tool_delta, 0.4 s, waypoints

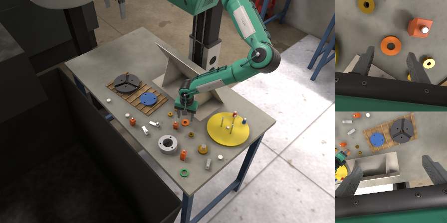R -232 623 1109, 0 100 0, -65 0 76, 110. L 88 1112 903, 0 100 1, -94 0 33, 60. Base. Camera 2023, 0 76 65, 100 1 0

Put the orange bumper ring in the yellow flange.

R500500500 L501500538500500500500 B500500500
